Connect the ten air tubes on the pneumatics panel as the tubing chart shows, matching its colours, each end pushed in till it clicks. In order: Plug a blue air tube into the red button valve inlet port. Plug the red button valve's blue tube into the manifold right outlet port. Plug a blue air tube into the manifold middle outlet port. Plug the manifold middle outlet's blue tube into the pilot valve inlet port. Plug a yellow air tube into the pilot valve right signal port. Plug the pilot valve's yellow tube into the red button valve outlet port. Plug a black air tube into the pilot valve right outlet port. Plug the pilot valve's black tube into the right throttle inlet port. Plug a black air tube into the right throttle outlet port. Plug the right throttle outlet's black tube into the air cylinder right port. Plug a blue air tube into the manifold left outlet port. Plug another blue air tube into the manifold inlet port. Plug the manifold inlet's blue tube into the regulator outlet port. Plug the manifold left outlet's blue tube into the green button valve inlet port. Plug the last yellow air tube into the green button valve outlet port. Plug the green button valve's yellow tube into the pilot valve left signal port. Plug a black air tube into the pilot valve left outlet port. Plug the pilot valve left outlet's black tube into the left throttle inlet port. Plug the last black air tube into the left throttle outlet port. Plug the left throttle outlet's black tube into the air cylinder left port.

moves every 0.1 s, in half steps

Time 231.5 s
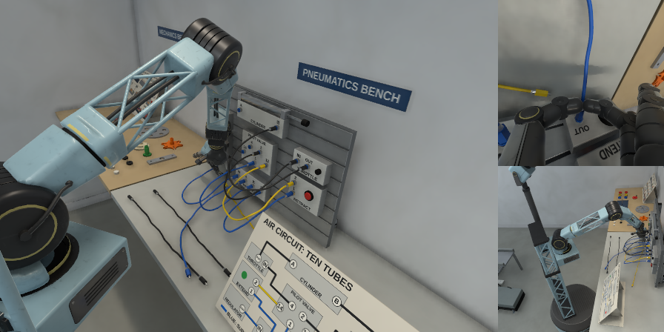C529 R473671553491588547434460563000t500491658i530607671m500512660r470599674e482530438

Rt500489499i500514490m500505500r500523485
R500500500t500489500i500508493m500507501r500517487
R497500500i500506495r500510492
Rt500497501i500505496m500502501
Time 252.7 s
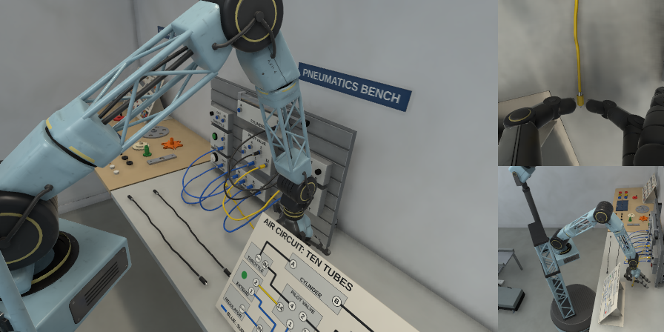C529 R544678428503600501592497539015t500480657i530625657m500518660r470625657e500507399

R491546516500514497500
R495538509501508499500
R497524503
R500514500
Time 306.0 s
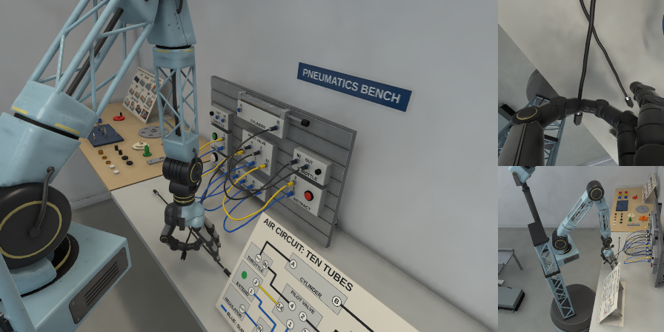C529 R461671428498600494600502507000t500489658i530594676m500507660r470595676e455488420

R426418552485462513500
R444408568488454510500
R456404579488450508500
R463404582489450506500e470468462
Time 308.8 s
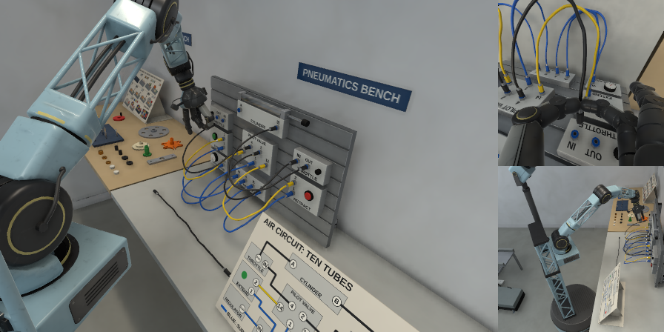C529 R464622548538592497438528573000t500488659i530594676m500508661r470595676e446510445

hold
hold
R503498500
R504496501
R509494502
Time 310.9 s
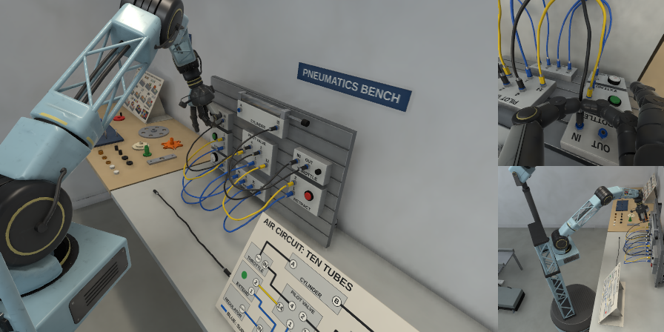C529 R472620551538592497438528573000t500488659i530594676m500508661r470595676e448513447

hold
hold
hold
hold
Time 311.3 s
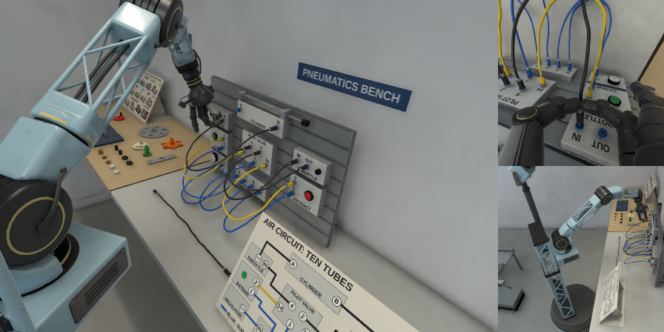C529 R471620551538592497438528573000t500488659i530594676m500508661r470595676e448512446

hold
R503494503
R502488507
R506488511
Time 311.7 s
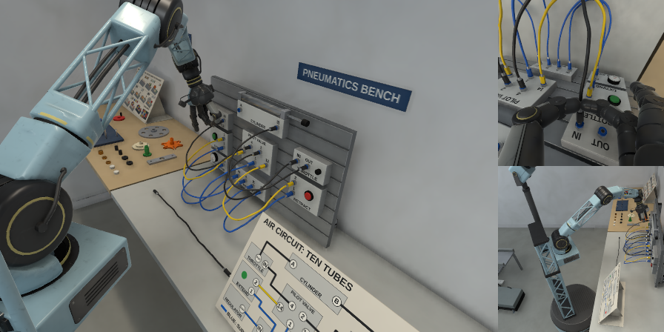C529 R471619551538592497438528573000t500488659i530594676m500508661r470595676e448512446

R512490514
R515494513
R516492512
R515494508
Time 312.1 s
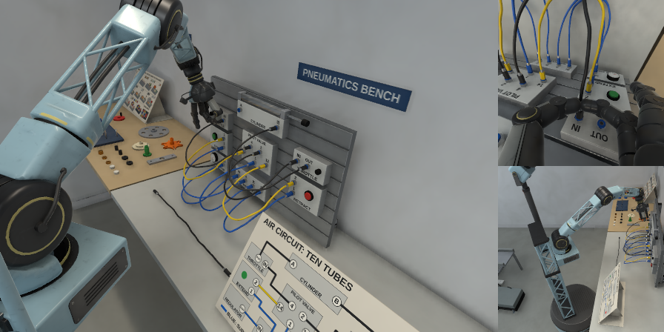C529 R472617554538592497438528573000t500488659i530594676m500508661r470595676e448514447

R515496508
R515498508
R515502508
hold
hold
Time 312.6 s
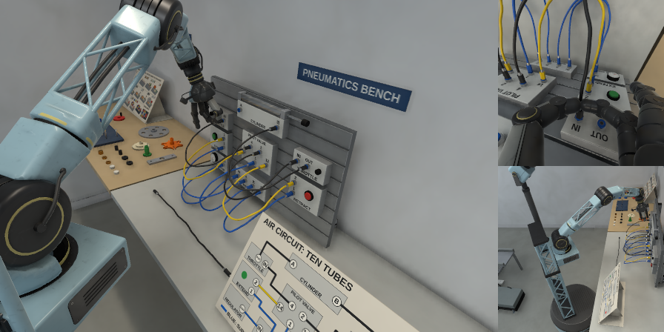C529 R472617554538593497438528573000t500488659i530594676m500508661r470595676e448514447

hold
hold
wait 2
R509500502t500517488i500502499m500475482r500502499
R503500497t500508493i500513493m500486490r500513493
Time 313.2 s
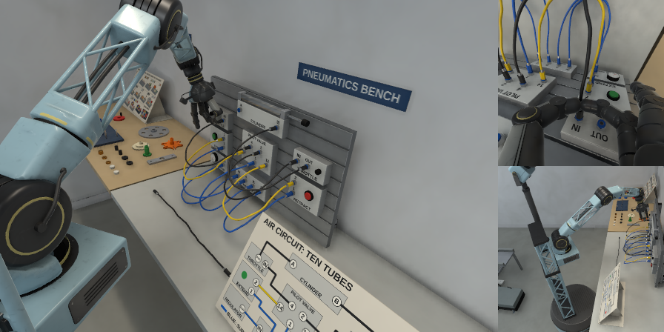C529 R472617553538592497438528573000t500488659i530596676m500509661r470596676e448514447

R503500497t500497497i500520488m500502497r500523487
Rt500493498i500524484m500509499r500526483
Rt500492499i500518488m500510500r500516489
Rt500494501i500511492m500509501r500508493
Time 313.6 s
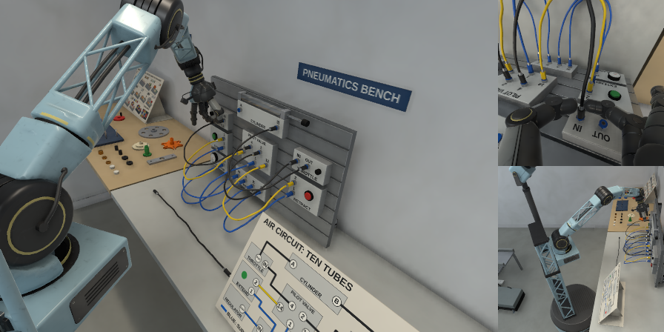C529 R473617553538592497438528573013t500481657i530623659m500517660r470622659e448513447

Rm500503500
R497500500t500499500i500501499
Ri500503497m500499500
R500500500
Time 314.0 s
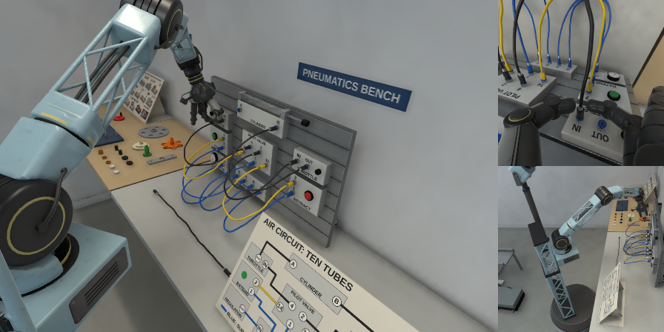C529 R472617553538592497438528573016t500480657i530623659m500519660r470624657e448513447

Ri500503497m500499500
Rt500501500i500503497
hold
R491490498
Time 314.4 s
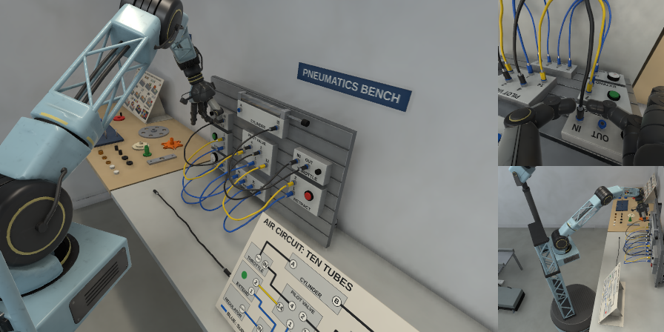C529 R472617553538592497438528573015t500480657i530622659m500518660r470624657e448513447

R476472494500498500500
R447460484500488503500
R416460470500472508500
R399478459499458513500
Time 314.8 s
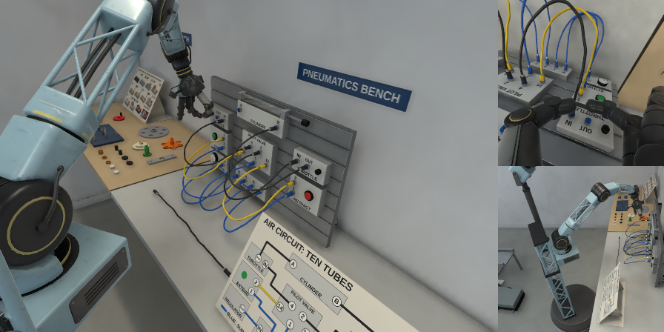C529 R461610550536593502430526566014t500480657i530622659m500518660r470625657e445505441

R394502453496450516500e512448451
R399530451495446517500e524466459
R404548451495442517500
R411562449494442516500
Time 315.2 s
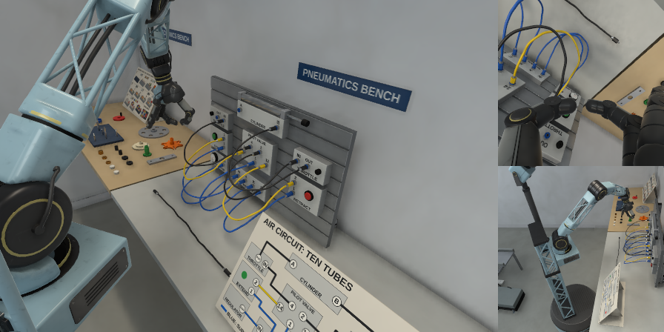C529 R436617539521597512405518527014t500480657i530622659m500518660r470625657e448496433

R418572450492444515500
R427584452491444513500
R436592458491444513500
R444600463489442512500e547558529
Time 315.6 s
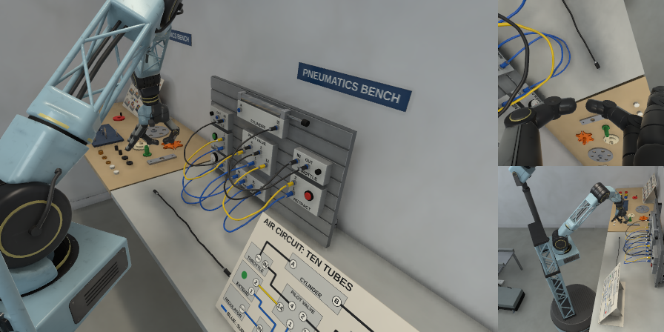C529 R422633530510599512401511489014t500480657i530622659m500518660r470625657e453500434

R455606470488442510500e551576539
R466612478485442511500
R475616486483444509500
R487600494485454508500
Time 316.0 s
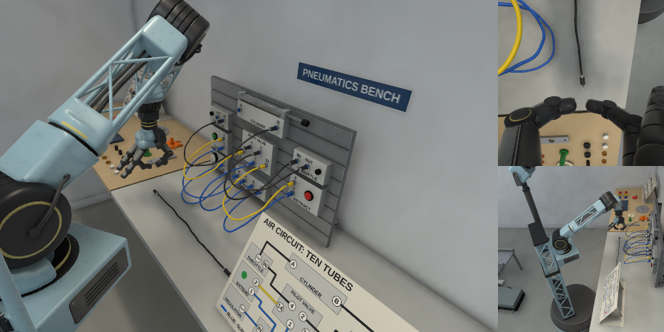C529 R414660524499600501417500444014t500480657i530622659m500518660r470625657e463519444

R494568497490468505500
R499534499496484502500
R499514499499494501500
R500506500500498500500
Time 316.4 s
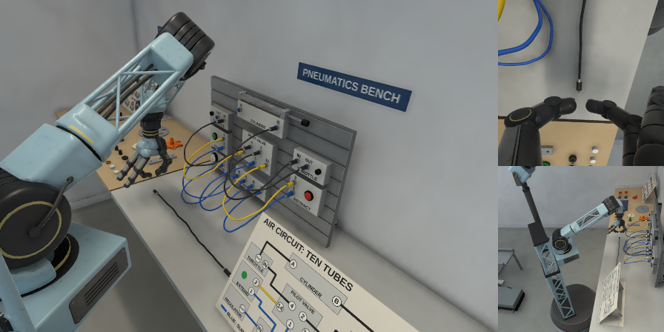C529 R413667524497600497425496434014t500480657i530622659m500518660r470625657e465529448

hold
hold
hold
R504516496
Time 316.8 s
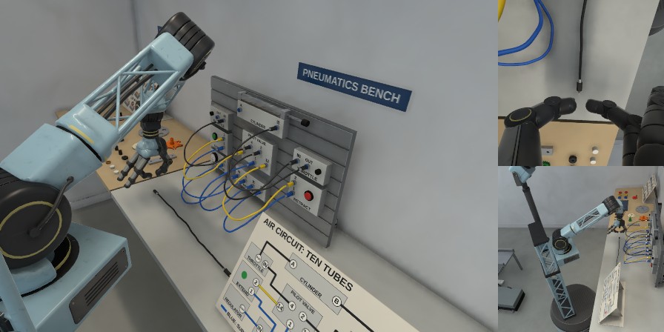C529 R413667524498600498425497434014t500480657i530622659m500518660r470625657e465529449

R508534491
R512548487
R516552485
R517554481501498501500e517530505
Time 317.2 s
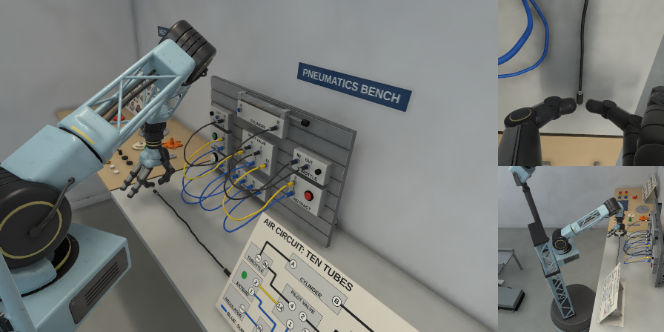C529 R416678521498600497425496434014t500480657i530622659m500518660r470625657e466533450

R515552484
R512546490
R504538493
R501526496
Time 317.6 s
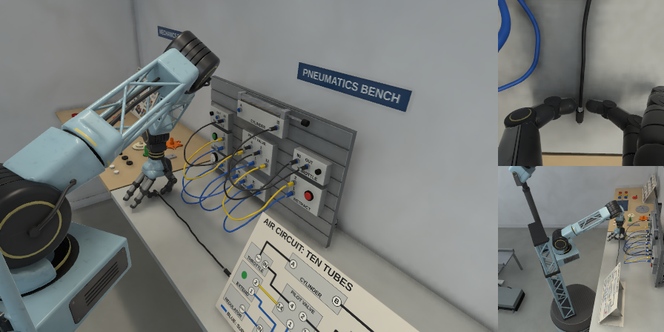C529 R418687519497600498425496434014t500480657i530622659m500518660r470625657e468539452

R501514499
hold
hold
R500500500
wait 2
R500498500t500499501
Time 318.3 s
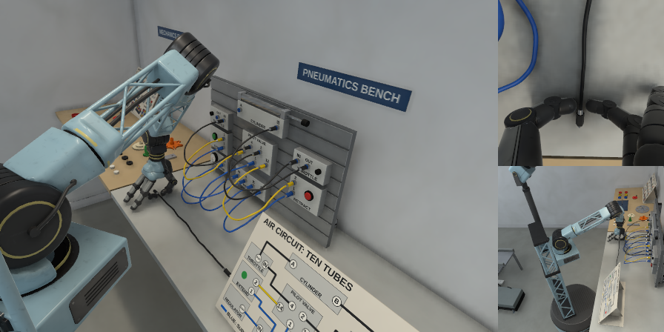C529 R418689519497600498425497434014t500480657i530622659m500518660r470625657e468540452

R499496501t500501501i500503498m500499501
Rt500504500m500495500
Rt500505500m500495500
Rt500505500m500495500
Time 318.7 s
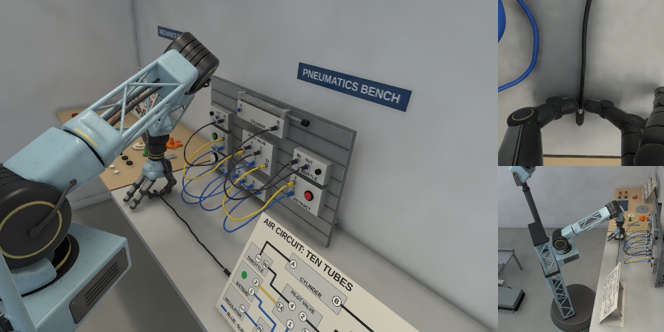C529 R418688519497600498425496434007t500484658i530624657m500514660r470625657e467540452

Rt500504500m500495500
Rt500504500m500495500
Rt500504500m500495500
Rt500504500m500494500
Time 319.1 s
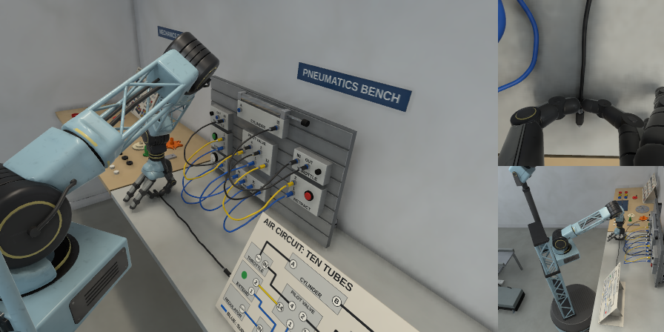C529 R418688519497600498425496434000t500487659i530625657m500510661r470625657e467540452

Rt500502499m500497499
Rt500507496i500497503m500488493r500497503
Rt500513491i500493506m500479485r500493506
Rt500518488i500493506m500472479r500493506
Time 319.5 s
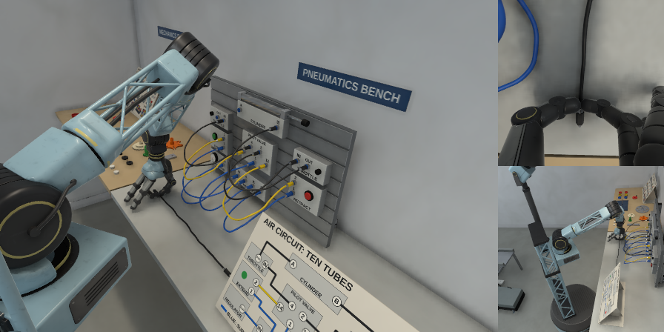C529 R418688519497600498425497434000t500487659i530620661m500509661r470620661e467540452

R500498500i500492506r500492506
R500492500i500492506r500492506
R500482500i500492506r500492506
R500470500t500518487i500492505r500492505
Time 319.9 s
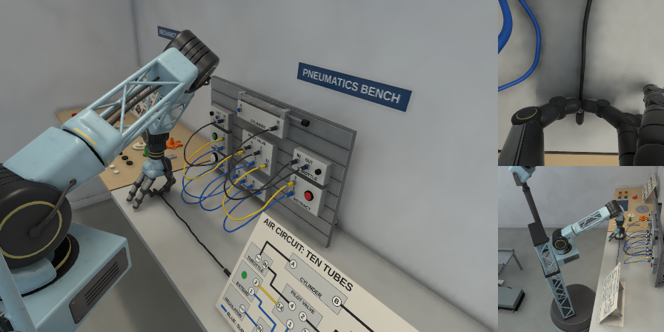C529 R418686519497600498425496434000t500488659i530611668m500509661r470611668e467539452

R500466500i500492505r500492505
R500478500i500492505r500493504
Ri500492505r500493504
Rr500494503
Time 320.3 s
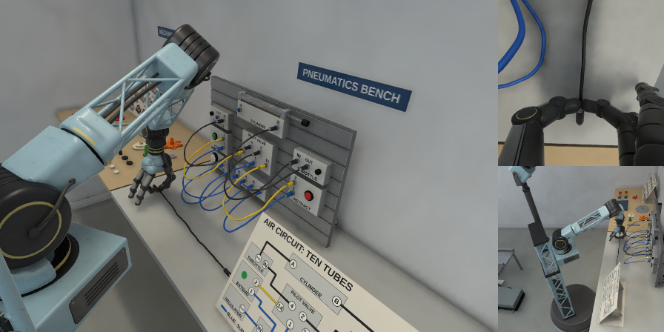C529 R418682519497600498425497434000t500488659i530601674m500509661r470602673e468535450

R500498500r500495502
Rr500496502
Rr500496502
hold
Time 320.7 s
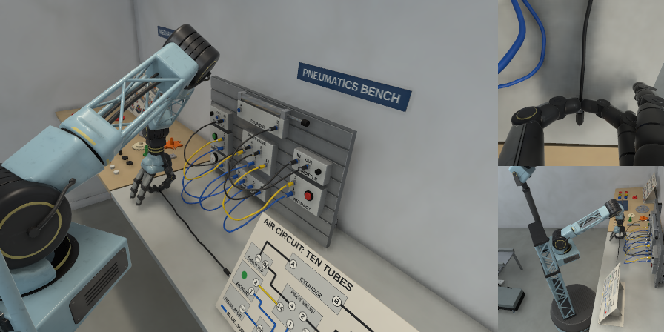C529 R418682519497600498425496434000t500488659i530599675m500509661r470596676e468535450

R497488500
R494464503500502500500
R482434508501508499500r500499500e492460485
R461406516503516497500e477444484
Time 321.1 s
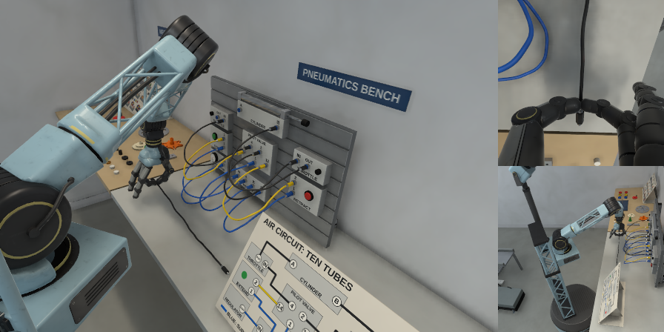C529 R415672521498600499422497437000t500488659i530599675m500509661r470595676e467530448

R443394524504522498500e457434488
R431396529504526498500e443436491
R426400530504530496500e437442494
R424402530504530496500e433448496
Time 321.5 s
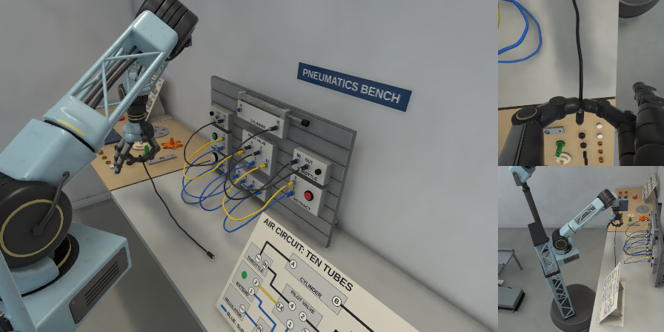C529 R400649527500600503411501454000t500488659i530599675m500509661r470594676e456517446

R424402531504530496500e432452495
R424402530504530496500
R424402533504530496500
R425402535505532494500
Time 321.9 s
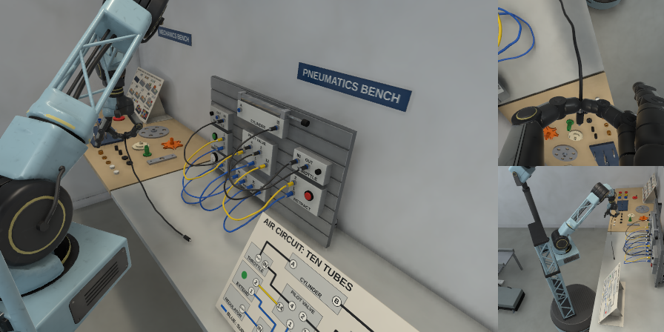C529 R384627534504600506403506476000t500488659i530599675m500509661r470595676e440507445

R429402536507538493500
R435398541505544491500
R458404543505552488500e424492504
R491422543506558487500e437500507
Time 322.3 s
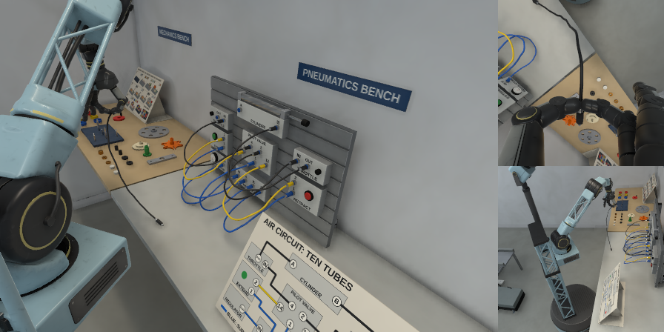C529 R372606542514599507402513512000t500488659i530599675m500509661r470595676e423502444

R533446541505562486500
R575470536502560486500
R606494529501550487500
R623512520501538490500
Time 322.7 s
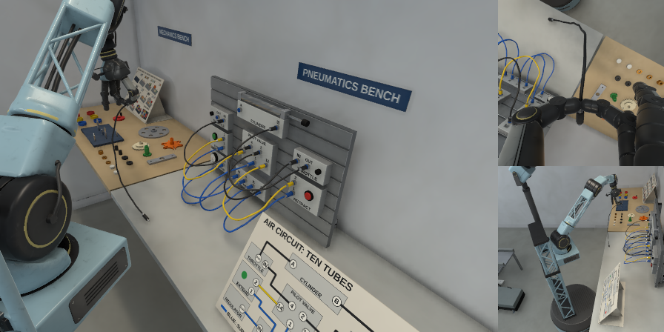C529 R386600549523597501415520548000t500488659i530599675m500509661r470595676e418504447

R628520511500530492500
R626526507498524493500e548514506
R625532508500520494500e551516506
R626534507500518494500e547518505
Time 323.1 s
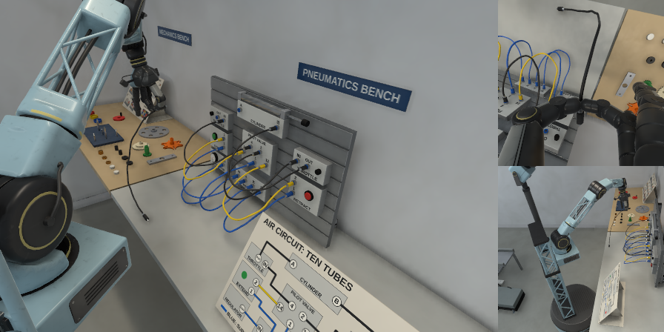C529 R414606551528596496427524564000t500488659i530599675m500509661r470595676e427507448

R625530506498516496500
R622530508498516496500
R624536510500518494500
R622538514500516494500
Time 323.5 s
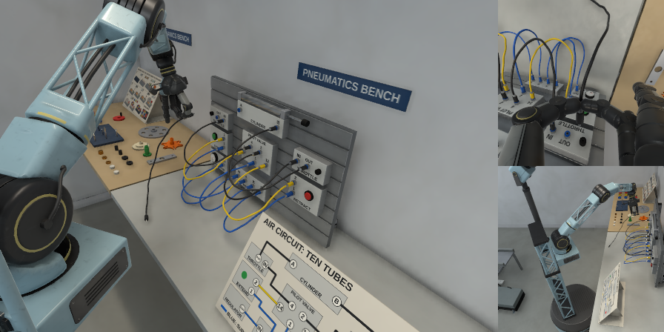C529 R441613553530595491437527573000t500488659i530599675m500509661r470595676e437513450

R603534515500512497500
R569526517
R533516514501502499500
R512508508
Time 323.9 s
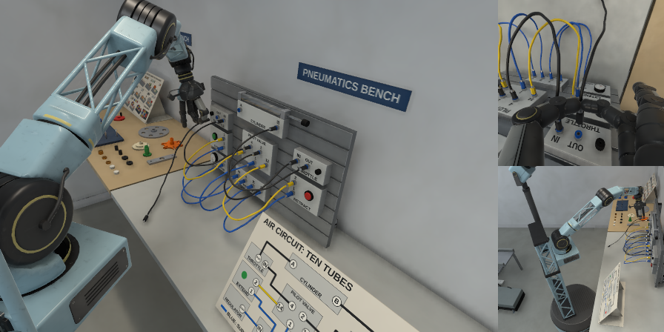C529 R458619556530595489442528576000t500488659i530599675m500509661r470595676e442521453

hold
hold
hold
hold
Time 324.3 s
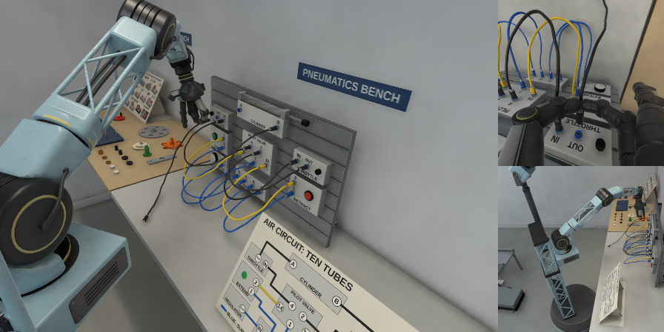C529 R458619556530595489442528576000t500488659i530599675m500509661r470595676e442521453

hold
hold
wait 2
R501498501
R504498504
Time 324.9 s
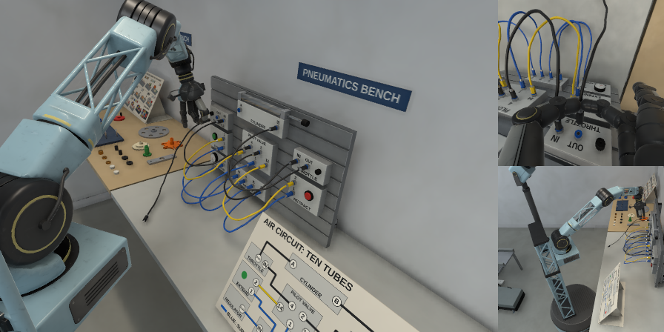C529 R458619557530595489442528576000t500488659i530599675m500509661r470595676e442521454

R506496505
R506496505
R504494504
R504496504
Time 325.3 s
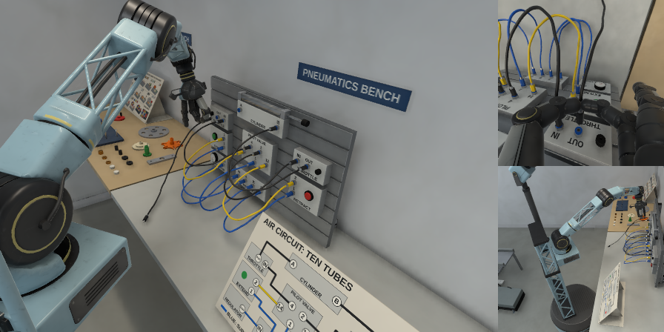C529 R459618558530595489442528576000t500488659i530599675m500509661r470595676e442522454

R506496505
R507496504
R507496504
R509500505
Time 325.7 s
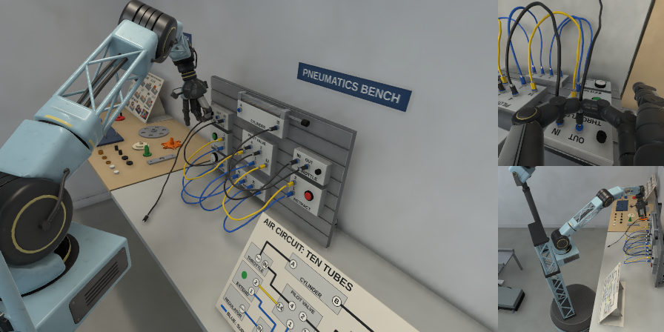C529 R460618559530595489442527576000t500488659i530599675m500509661r470595676e442523455

R509504505
R509506505
R509504505
R509504505
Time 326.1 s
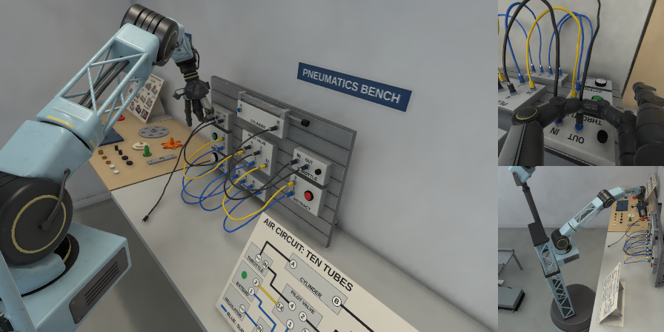C529 R463619560530595489442527576000t500488659i530599675m500509661r470595676e443525456

R509502505
R509502505
R509502505
R510502507
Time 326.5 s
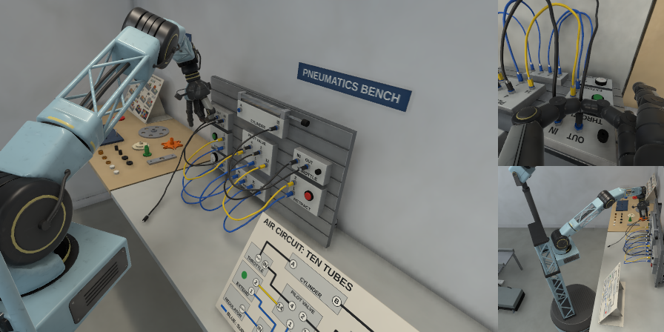C529 R464619561530595489441527576000t500488659i530599675m500509661r470595676e443527456

R499498499
hold
hold
hold
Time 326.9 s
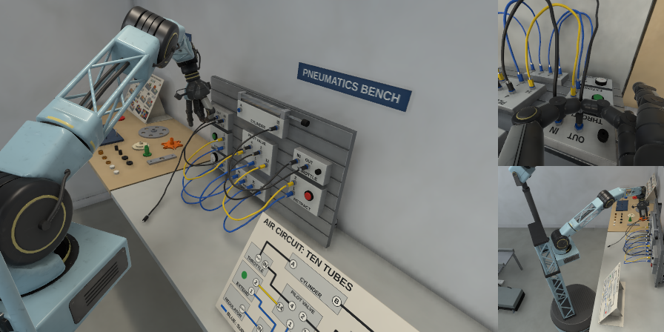C529 R464619561530595489442527576000t500488659i530599675m500509661r470595676e443527456

hold
hold
R504494501
R506490503
R510488507
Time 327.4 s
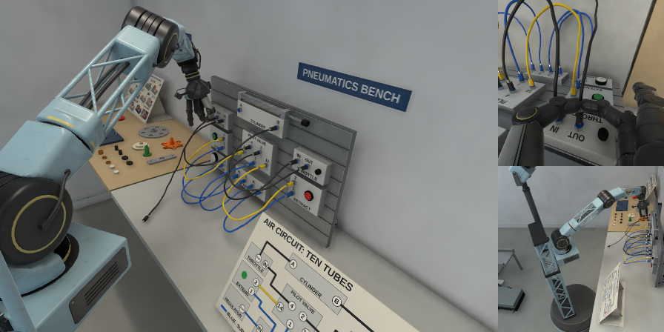C529 R464618561530595489441528576000t500488659i530599675m500509661r470595676e443527456

R515492511
R516494512
R515494511
R513494509t500517488m500473481
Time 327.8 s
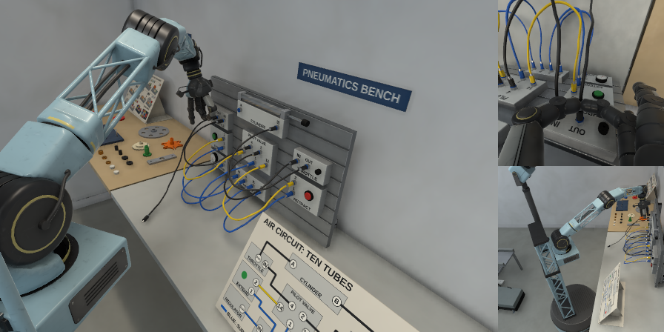C529 R465617562530595489441528576000t500488659i530599675m500509661r470595676e443528457

R515494508t500518487m500473480
R515498508
R516500509
hold
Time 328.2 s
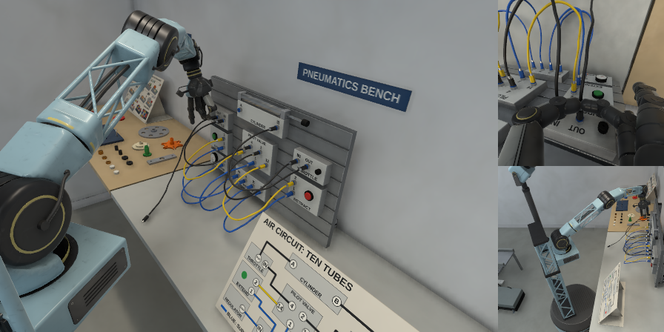C529 R465617562530595489441528576000t500488659i530599675m500509661r470595676e443529457

hold
hold
hold
hold
R509500502t500516489i500502498m500476483r500503499
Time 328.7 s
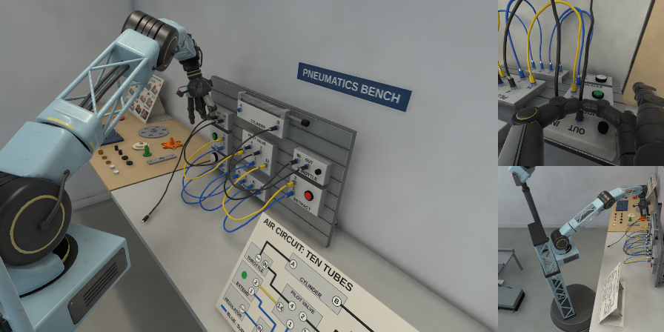C529 R465617562530595489441528576000t500488659i530599675m500509661r470595676e443529457

R501500496t500507494i500512493m500488491r500514492
R501500496t500496498i500520487m500503497r500524486
Rt500493499i500521485m500508499r500521486
Rt500492500i500512491m500509500r500515488
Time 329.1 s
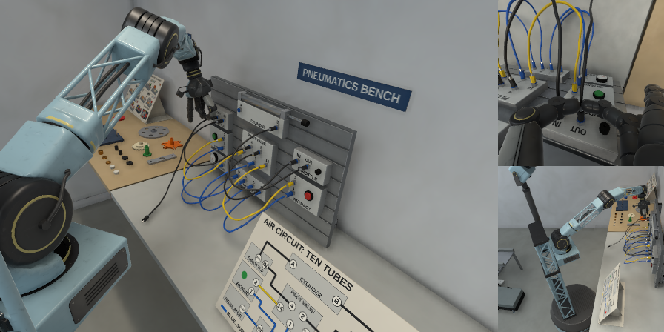C529 R465617562531595489442528576001t500486657i530614666m500511659r470614666e443527456

R497500500t500494500i500508493r500505495
Rt500498500r500503497
Rm500501500
Ri500503497
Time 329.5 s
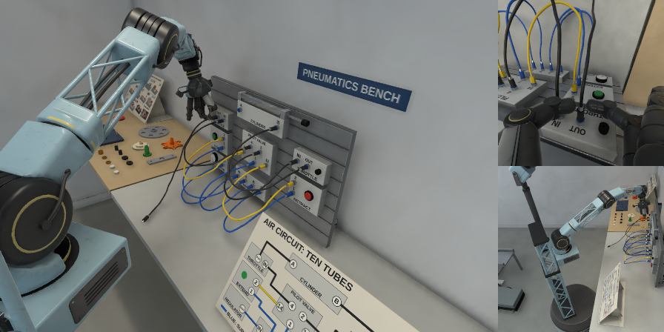C529 R465617562530595489442528576015t500480658i530622660m500519660r470616665e443527457

R501496499500502500500i500504496m500499500r500506495
R487478494499504501500
R469458483499510501500
R451448453502530504500r500505496
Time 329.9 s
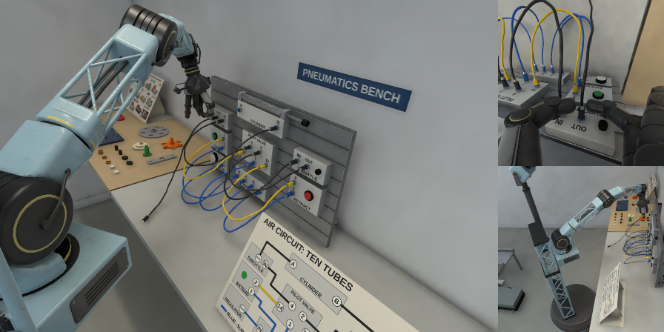C529 R462612560529595488444528578014t500480658i530622660m500518660r470618662e441525456

R441450422503550506500r500505496
R442460404503562506500r500505496
R443474396505566507500r500504497e506414437
R444486395505568507500
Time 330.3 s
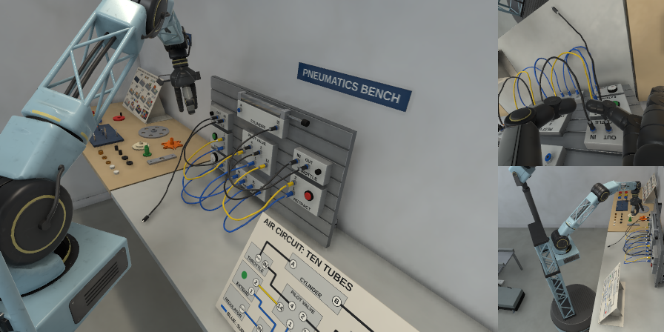C529 R450605544521596482475523594014t500480658i530622660m500518660r470623659e440505443

R448490393506568505500
R447498395506568505500
R444508395506568505500
R443522397507568504500
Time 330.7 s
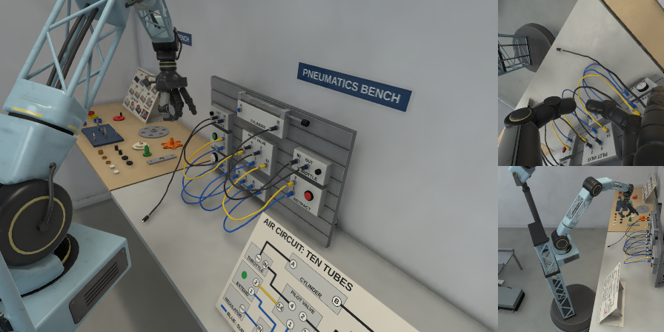C529 R436604519507598480529517594014t500480658i530622660m500518660r470624657e438488428

R441532398509568502500
R439544398509566502500
R442554404508566500500e475458447
R449566413508566497500
